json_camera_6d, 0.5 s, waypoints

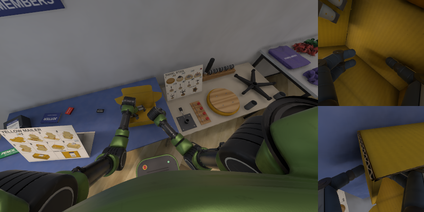R -29 78 963, -30 15 94, -94 9 -32, 22, tips 0 -19 128, 12 21 132, -12 19 130. L -157 56 968, 40 16 90, -75 63 22, 60, tips 0 39 138, 12 -38 139, -12 -38 139. Base. Camera 903, 0 -49 -87
{"right": {"position": [-0.029, 0.078, 0.963], "rotation": [0.131, 0.984, -0.119, -0.944, 0.087, -0.318], "gripper": 0.022, "thumb": [0.000, -0.019, 0.128], "index": [0.012, 0.021, 0.132], "middle": [-0.012, 0.019, 0.130]}, "left": {"position": [-0.157, 0.056, 0.968], "rotation": [0.530, 0.760, -0.375, -0.746, 0.629, 0.219], "gripper": 0.060, "thumb": [0.000, 0.039, 0.138], "index": [0.012, -0.038, 0.139], "middle": [-0.012, -0.038, 0.139]}, "base": [0.000, 0.000, 0.000]}

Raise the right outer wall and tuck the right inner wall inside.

{"right": {"position": [-0.032, 0.080, 0.963], "rotation": [0.133, 0.971, -0.196, -0.970, 0.087, -0.229], "gripper": 0.022, "thumb": [0.000, -0.019, 0.127], "index": [0.012, 0.018, 0.129], "middle": [-0.012, 0.018, 0.130]}, "left": {"position": [-0.157, 0.060, 0.972], "rotation": [0.529, 0.760, -0.378, -0.743, 0.630, 0.225], "gripper": 0.070, "thumb": [0.000, 0.049, 0.139], "index": [0.012, -0.039, 0.139], "middle": [-0.012, -0.038, 0.139]}, "base": [0.000, 0.000, 0.001]}
